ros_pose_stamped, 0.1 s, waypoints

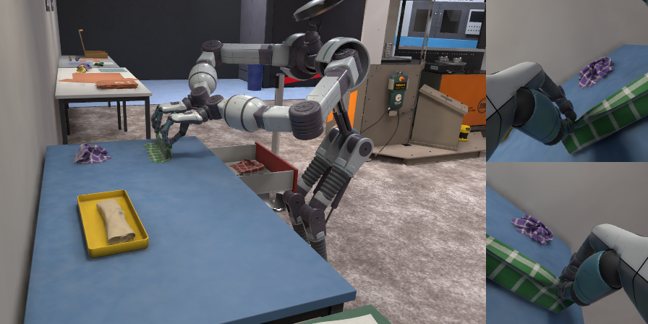R 837 -121 925, 46 -10 -88, 89 0 46, 0, tips 20 47 154, 29 64 155, 6 61 154. L 832 92 926, 46 1 -89, -89 -1 -46, 0, tips 21 -52 152, 32 -66 154, 5 -65 153. Base. Camera 1183 1773 1433, -36 -87 -33, -93 37 4
right_pose: {position: {x: 0.8370, y: -0.1215, z: 0.9254}, orientation: {x: 0.695, y: 0.677, z: 0.134, w: 0.203}}
right_gripper: {position: 0.0000}
right_thumb: {thumb_x: 0.0204, thumb_y: 0.0465, thumb_z: 0.1541}
right_index: {index_x: 0.0288, index_y: 0.0637, index_z: 0.1551}
right_middle: {middle_x: 0.0060, middle_y: 0.0607, middle_z: 0.1538}
left_pose: {position: {x: 0.8318, y: 0.0921, z: 0.9261}, orientation: {x: -0.691, y: 0.684, z: -0.164, w: 0.169}}
left_gripper: {position: 0.0000}
left_thumb: {thumb_x: 0.0214, thumb_y: -0.0515, thumb_z: 0.1516}
left_index: {index_x: 0.0317, index_y: -0.0658, index_z: 0.1535}
left_middle: {middle_x: 0.0050, middle_y: -0.0654, middle_z: 0.1530}
base: {forward: 0.0000, left: 0.0000, turn_left: 0.000}

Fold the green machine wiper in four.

right_pose: {position: {x: 0.8279, y: -0.1212, z: 0.9134}, orientation: {x: 0.693, y: 0.671, z: 0.151, w: 0.214}}
right_thumb: {thumb_x: 0.0251, thumb_y: 0.0821, thumb_z: 0.1390}
right_index: {index_x: 0.0286, index_y: 0.0391, index_z: 0.1445}
right_middle: {middle_x: 0.0068, middle_y: 0.0526, middle_z: 0.1493}
left_pose: {position: {x: 0.8218, y: 0.0914, z: 0.9138}, orientation: {x: -0.687, y: 0.680, z: -0.179, w: 0.184}}
left_thumb: {thumb_x: 0.0246, thumb_y: -0.0755, thumb_z: 0.1409}
left_index: {index_x: 0.0292, index_y: -0.0489, index_z: 0.1458}
left_middle: {middle_x: 0.0063, middle_y: -0.0582, middle_z: 0.1494}
base: {forward: 0.0003, left: 0.0010, turn_left: 0.000}
